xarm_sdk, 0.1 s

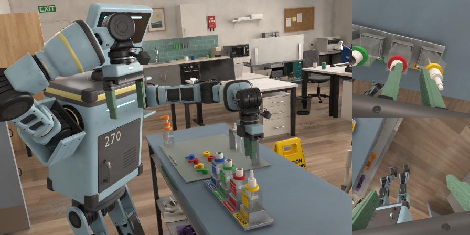R 361 -269 1334, 0 0 -100, 0 -100 0, 110. L 565 137 1072, 0 0 -100, 71 -71 0, 28. Base. Camera 886 -922 1515, -49 84 -25, 87 48 -9
right.set_servo_cartesian([361.2, -268.6, 1334.4, -179.9, -0.1, -0.1])
right.set_gripper_position(850)
left.set_servo_cartesian([564.9, 137.2, 1071.8, -179.9, -0.1, 45.0])
left.set_gripper_position(219)
base.move(0.0, 0.0, 0.0)

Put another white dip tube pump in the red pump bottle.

right.set_servo_cartesian([361.0, -268.8, 1334.7, -180.0, -0.1, -0.1])
left.set_servo_cartesian([546.6, 189.9, 1071.1, -179.7, 0.0, 45.0])
